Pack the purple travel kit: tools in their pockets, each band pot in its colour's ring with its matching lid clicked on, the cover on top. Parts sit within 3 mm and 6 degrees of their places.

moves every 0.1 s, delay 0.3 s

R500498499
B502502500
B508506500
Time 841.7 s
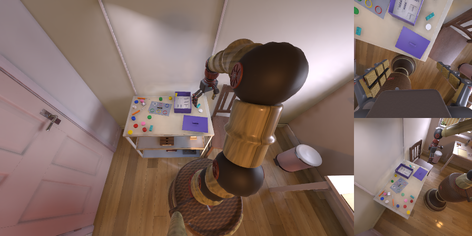C556 R546651389500600500592500538132e540533297

R499499499 B515512500
B523519500
B529524500
B535528500
B538531500
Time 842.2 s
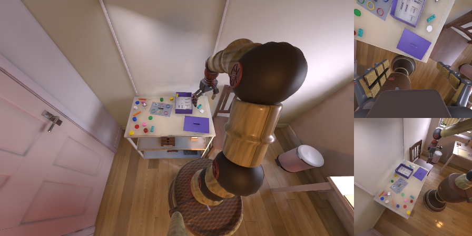C556 R545651390499600500592500538132e539533298

B541533500
B542534500
B541533500
B538531500
B534528500
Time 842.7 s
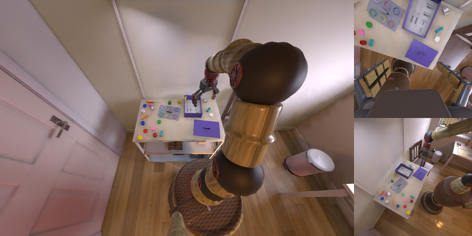C556 R546651389500600500592500538132e543533296

B529524500
B523518500
B516512500
B508506500
hold
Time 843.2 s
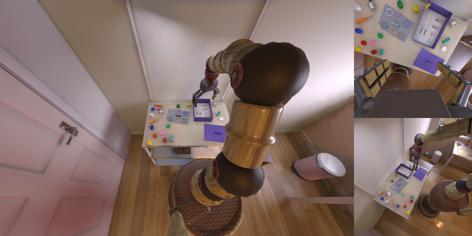C556 R547651389500600500592500538132e543533295

hold
hold
hold
hold
hold
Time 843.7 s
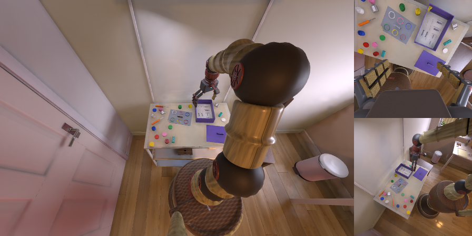C556 R546651389500600500592500538132e540533296

hold
hold
R497502497500501500460
R492506495500502500460
R486511491500503500460
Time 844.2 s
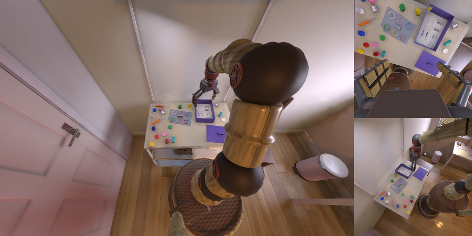C556 R546651389500600500592500538132e540533297

R481515487500504500500
R476521484500506500500
R472526481500507500460
R468530479501508501460
R465531478501508501460
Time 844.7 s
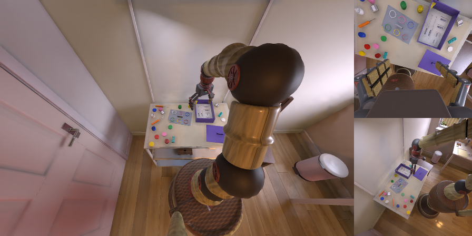C556 R540657385500600500594500533124e539533296

R464532477500509501460
R464532477500509501460
R465533477500509501460
R465533477500509501460
R465533477500509501460
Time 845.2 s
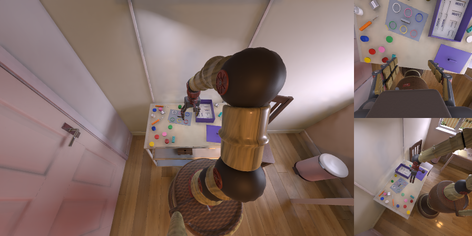C556 R522674375501600500598499517089e534535297

R465533477500509501463
R467534479500508501500
R469536480500508501500
R474537483500507501500
R480535487501506501500
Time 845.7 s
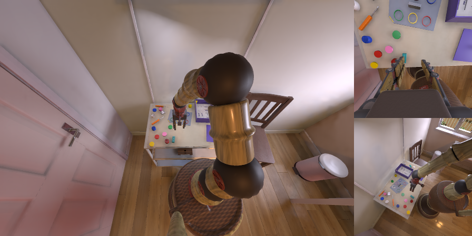C556 R503693363501600500600499501047e526540303

R488531491500505502500
R494526495500503502500
R498518498
R500512499
R501506500
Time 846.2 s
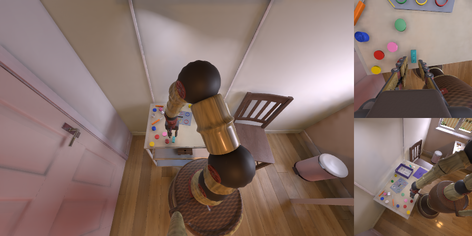C556 R492710356501600500599499490032e515549312

hold
R501499500
hold
hold
hold
hold
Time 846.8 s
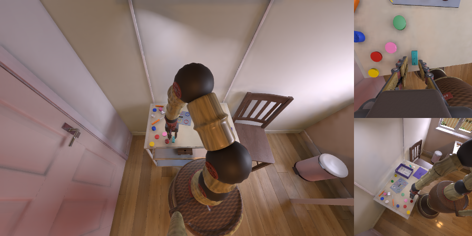C556 R492717356500600500599500489032e512553316

R502497500
hold
hold
R501498499
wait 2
R504500499
R505501499
R505506500500499500500
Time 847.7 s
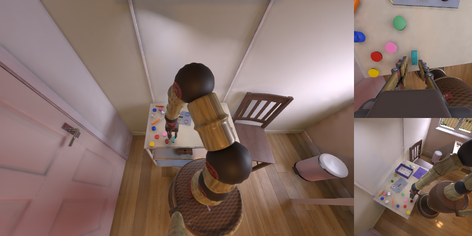C556 R492716356500600500599500489032e513553316

R503512500
R502517499
R502518499500500500485
R501514499
R501509499
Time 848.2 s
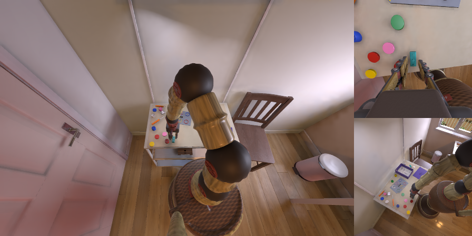C556 R493719356500600500600500490032e512555318

R501504499
hold
hold
hold
hold
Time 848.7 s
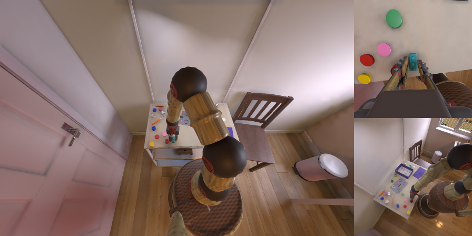C556 R493726356500600500600500490028e510560323

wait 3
R501495500
R501490500
R501481499
R502473500
R506465505500496500500
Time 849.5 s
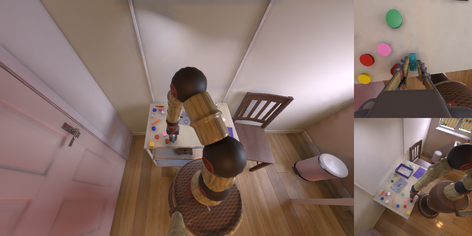C556 R493726356500600500600500490022e510559322

R513462511499491500500
R524468522499486500500
R534478531500482499500
R539488536500479499500
R540494537500478499500
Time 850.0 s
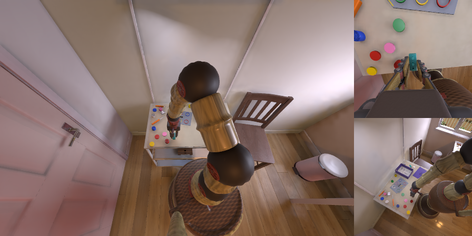C556 R496712358500600500600500496022e516550314

R541498537500478499500
R541498537501478499500
R541499537501478499500
R541499537501478499500
R541499537501478499500
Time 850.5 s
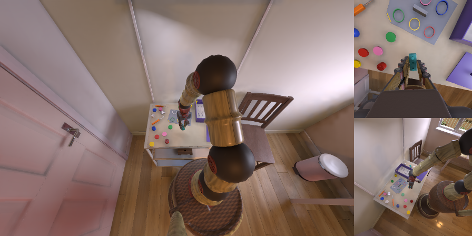C556 R514706376499600499595501533022e527550320

R541499537501478499500
R541499537501478499500
R540498537501478499500
R540499536501478499500
R540499537501479499500
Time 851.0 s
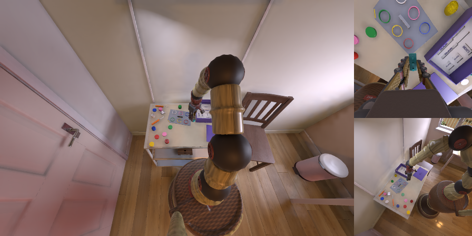C556 R535705395500600499574501567022e537555330

R539499536501479499500
R539499537501478500500
R539502536501478500500
R538507534501479499500
R531516528501482499500
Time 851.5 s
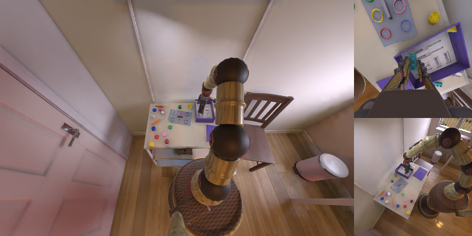C556 R557705415500600500542500591022e548563340

R523523522501485499500
R513527512501491499500
R505525504501496499500
R500519499
R499512498501499500500
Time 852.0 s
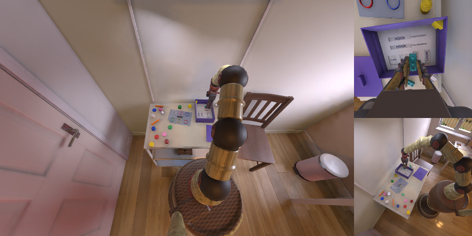C556 R574712432500600499508501600022e557578351

R499506498
R499502499
hold
hold
hold
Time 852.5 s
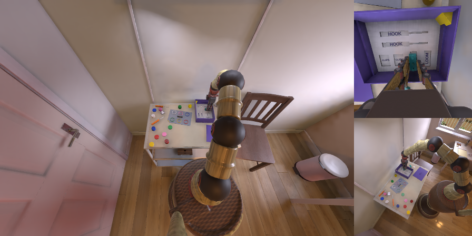C556 R576722433500600500504500600022e558584355

hold
hold
R499498498
R498497498
hold
R499498498
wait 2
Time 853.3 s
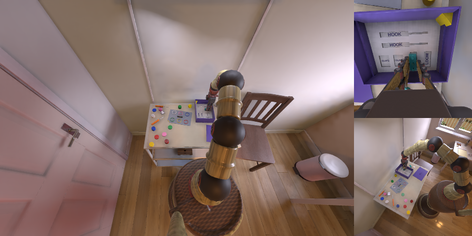C556 R575722433500600500504500600022e558584355

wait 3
R500499500502501499500
R500501500504501498500
R500502499
R500501499502500499500
R499500499
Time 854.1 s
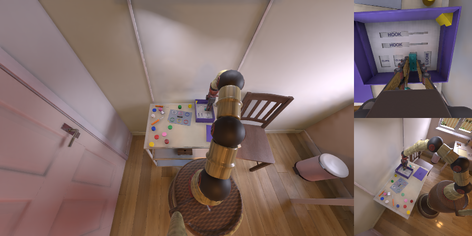C556 R575722433501600501504499600022e558584355

R498499498500500500500
R498498498
R498498498498500501500
R499499498498500501500
R501501499497500501500
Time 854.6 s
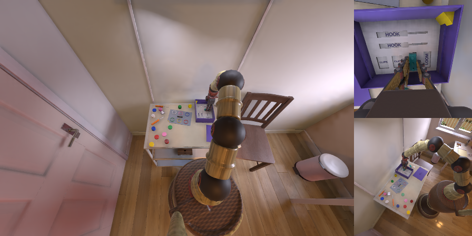C556 R575724433502600504505496600022e557584354

R501502500
R501503500
R500503499501500500500
R500499499
hold
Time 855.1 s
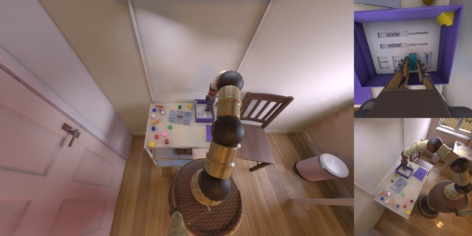C556 R575724434500600500504500600022e558586356

hold
R500498499500500500510
R500498499500500500505
hold
hold
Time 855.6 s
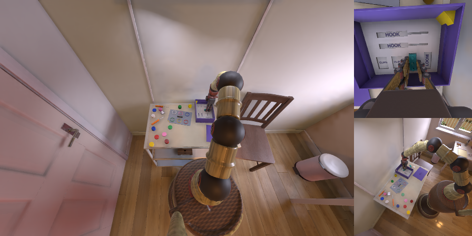C556 R575725433500600501504499600022e558586356

hold
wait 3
R499493499
R499486499
R500476499
R501469499500501500514
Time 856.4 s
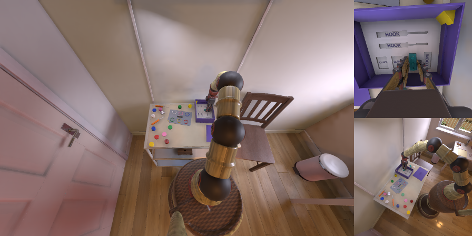C556 R575725433500600501504499600027e559586356

R507463502500507500500
R516462507500515500500
R528470513500522500500
R536483517500526501500
R541495519501528501500
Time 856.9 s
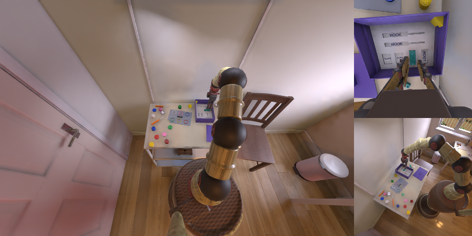C556 R577713434500600501508499600027e558579352

R541502519501529500500
R536511516501526500500
R528518513501522500500
R517524507501515499500
R508524503502509499500
